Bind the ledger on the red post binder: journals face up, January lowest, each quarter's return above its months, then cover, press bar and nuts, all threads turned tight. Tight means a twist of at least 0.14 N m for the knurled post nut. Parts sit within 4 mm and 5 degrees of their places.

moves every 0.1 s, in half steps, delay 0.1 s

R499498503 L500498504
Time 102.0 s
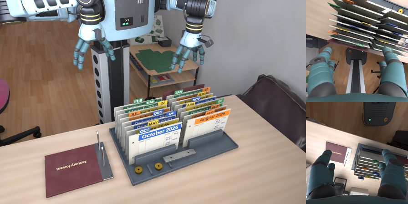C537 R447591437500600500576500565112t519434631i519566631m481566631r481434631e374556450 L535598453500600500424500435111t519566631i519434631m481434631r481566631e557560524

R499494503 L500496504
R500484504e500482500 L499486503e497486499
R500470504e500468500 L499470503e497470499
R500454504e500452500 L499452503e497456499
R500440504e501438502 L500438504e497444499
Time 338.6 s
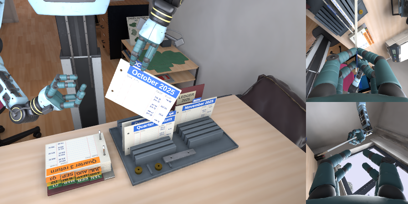C537 R442595396585447506449416482026t519479631i519521631m481521631r481479631e350582439 L488575404459591489474477406000t518505630i519494630m481494631r481505631e532520484

R513474498498480490500 L464430573423584543500
R509482500499486494500 L465434570421574539500t500478486
R504488500500492496500 L469442561428562534500
R501492502 L476458547444544527500
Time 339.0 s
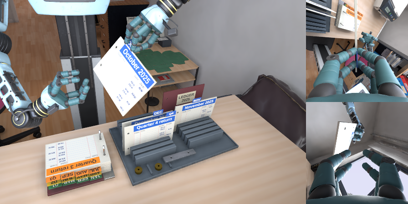C537 R445590396580442518447419476026t519479631i519521631m481521631r481479631e360579435 L482565415432571482447436445000t518505630i519494630m481494631r481505631e537525500

L483472530462528518500
L488486517478514510500
hold
hold
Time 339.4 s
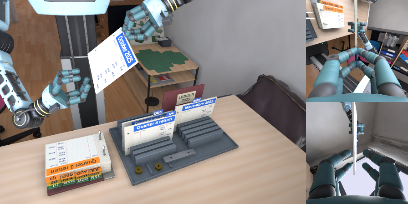C537 R445589396579442519446419475026t519479631i519521631m481521631r481479631e362579435 L479559421421558480448419474000t518505630i519494630m481494631r481505631e538527507

hold
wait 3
R495498503 L496498502
hold
hold
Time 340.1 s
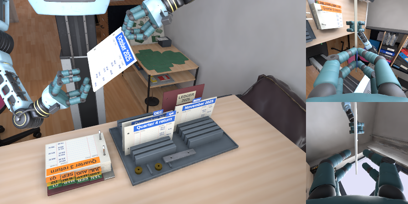C537 R445589396579442519446419475026t519479631i519521631m481521631r481479631e362579435 L479559421420557480448418476000t518505630i519494630m481494631r481505631e538528508

L496498502
hold
L496498502
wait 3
L496498502
hold
hold
R503492505t500504500i500495500m500495500r500504500
R512486507500498500500
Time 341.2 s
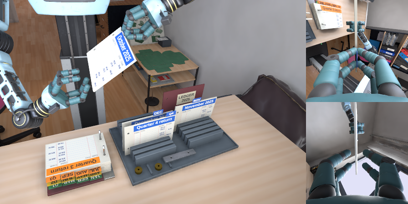C537 R445589396579442519446419475026t519479631i519521631m481521631r481479631e361579435 L478559421420557480448418476000t518505630i519494630m481494631r481505631e538528508

R525476510i500495500r500504500
R535470512t500504500i500495500m500495500r500504500
R532472511i500495500m500495500r500504500 Lt500479487i500535473m500535472r500465472
R525478510t500504500i500495500m500495500r500504500
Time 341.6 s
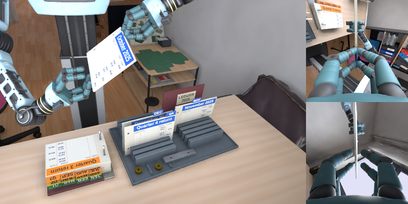C537 R449586397579442519447419474016t519483631i519516631m481516631r481483631e362578435 L478559421420557480448418476000t518505630i519494630m481494631r481505631e538528508

Rt500504500i500495500m500495500r500504500
Rt500504500i500495500m500495500r500504500
Rt500504500i500495500m500495500r500504500
Rt500504500i500495500m500495500r500504500
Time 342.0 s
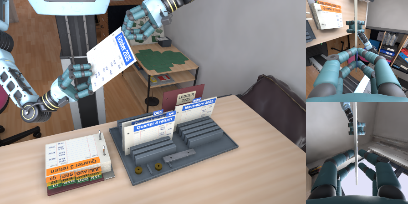C537 R452584398579442519447419474006t519488631i519510631m481510631r481488631e362578435 L478559421420557480448418476000t518505630i519494630m481494631r481505631e538528508

Rt500500501i500495500m500498500r500504500
Rt500508496i500486493m500486493r500514494
Rt500518490i500473482m500473482r500527483
Rt500525484i500464471m500464472r500536473
Ri500466472
R496498502t500523486i500466473m500466474
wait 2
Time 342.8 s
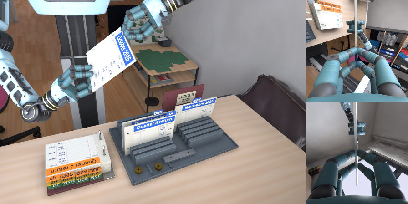C537 R452584398579442519447419474000t519491630i519506631m481506630r481492630e362578435 L478559421420557480448418476000t518505630i519494630m481494631r481505631e538528508

Lt500489494i500520488m500520488r500480488
L499496503t500499500i500499500m500501500r500501500
L504494503t500502500i500498500m500498500r500502500
L510488506t500504500i500496500m500496500r500504500
L529476510t500508500i500493500m500492500r500509500
L544460514504498498500t500509500i500492500m500492499
R495498503498502501500 L544450513514490493500t500506501i500494500m500494500r500506500
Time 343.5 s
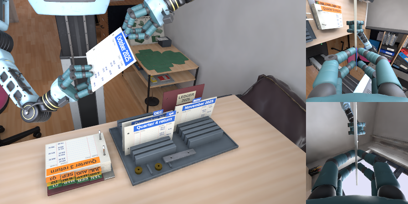C537 R452584398579442519447419474000t519491630i519506631m481506630r481492630e362578435 L480557422420556480448418476004t518510630i519489631m481489631r481510631e538527509

R493498503499506503500 L528446507531480485500i500498500m500498500
R479502503500520509500 L498452492551464476500
R463512502501538517500 L468464475566448467500e490454432
R445532502501560526500 L437494457573434459500
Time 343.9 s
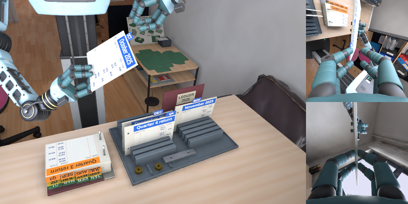C537 R452584398581444517448418477000t519491629i519506631m481506630r481492630e358579435 L487550423426564481446426460016t518516631i519484631m481484631r481516631e538525508

R430556502502576532500 L416528440574422451500
R425588505501588539500 L406568432569414450500
R423616506502592541500 L403600426561408447500
R426644506503594543500 L401636425551404445500
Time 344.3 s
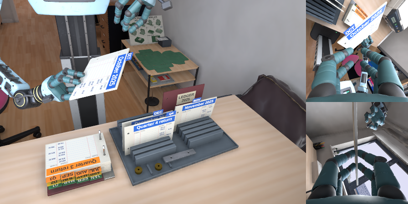C537 R443593397589458482456410495000t519491629i519506631m481506630r481492630e337586448 L476553414451586489458465416015t518516631i519484631m481484631r481516631e533516490

R425662505503594543500 L400666424543402442500e367476331
R425664505503596543500 L400700424532404441500e338508331
R425654505503596543500 L400722424522410443500e313550343
R432630506505588539500 L402730429512428455500e309596372
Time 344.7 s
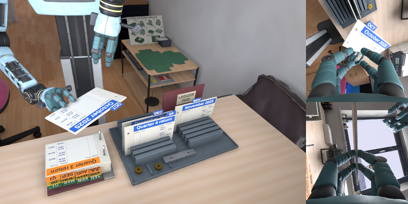C537 R431617396575477438480403512000t519492629i519506631m481506630r481492630e337595474 L461578401485599499504499400015t518516631i519484631m481484631r481516631e514511463

R444606509506576535500 L410722436504450467500
R462572509505556524500 L427680453498472481500
R478544510503536516500 L448630469496486491500
R490520507t500521488 L469576486
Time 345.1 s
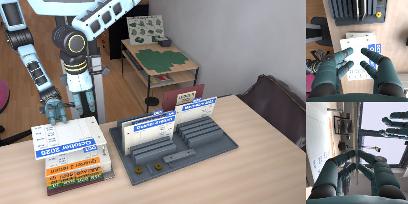C537 R420635395545490411506401514000t519492629i519506631m481506630r481492630e354597492 L447613390507600505536502407015t518516631i519484631m481484631r481516631e485528445

hold
L494516501
hold
hold
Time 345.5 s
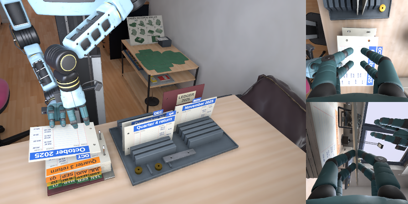C537 R419638396539493408510401512000t519492629i519506631m481506630r481492630e358597494 L443623388508600503539500408015t518516631i519484631m481484631r481516631e477536444

hold
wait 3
R501498502
R503498501 L504498503
L505498502
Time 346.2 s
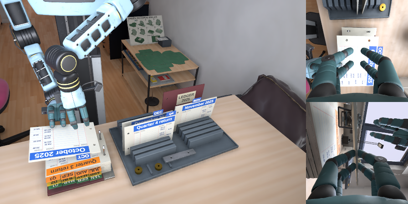C537 R419638396538493408510401512000t519492629i519506631m481506630r481492630e358597494 L443623388508600503539500408015t518516631i519484631m481484631r481516631e477536444

R503498501
hold
hold
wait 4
R507500506497500499500
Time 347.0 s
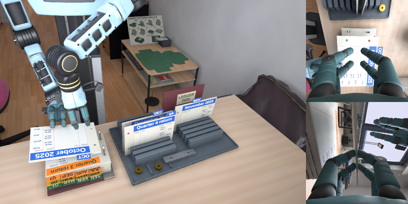C537 R419638396538493408510401512000t519492629i519506631m481506630r481492630e359597494 L443623387508600503539500408015t518516631i519484631m481484631r481516631e478536444

R515502508496500497500
R527508514494500496500
R535510517493500494500
R532510516493500494500i500465472m500465473
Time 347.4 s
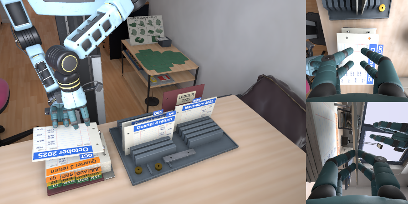C537 R422639397538491408509401514000t519491629i519506631m481506630r481492630e360597493 L443623387508600503539500408015t518516631i519484631m481484631r481516631e478536444

R524510513
R514514507
R506520504
R502524504
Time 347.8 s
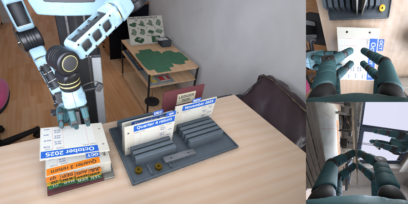C537 R426641398538488408507402516000t519491629i519506631m481506630r481492630e364597490 L444623387508600503539500408015t518516631i519484631m481484631r481516631e478536444

R499522503
R499516503
hold
hold
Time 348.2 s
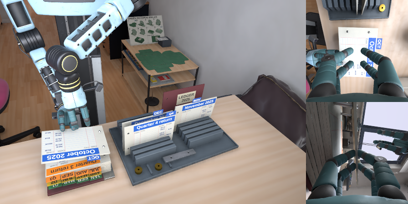C537 R426645398538488408507402516000t519491629i519506631m481506630r481492630e366597486 L443623387508600503539500408015t518516631i519484631m481484631r481516631e478536444

hold
hold
R501502502 L502474504
R501506502503500501500 L505450506
R501514502506500504500 L525444515
